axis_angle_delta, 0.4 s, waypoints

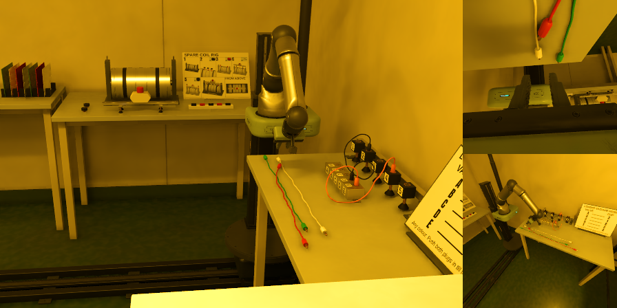R 461 -48 907, -71 -2 -71, 3 -100 0, 28. Base. Camera 2217 -485 1545, -93 12 -35, 12 99 2

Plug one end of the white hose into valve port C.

position: -4.3 0.0 -6.8; rotation: -0.20 -0.31 0.93 0.5
base: 0.0 0.0 0.0
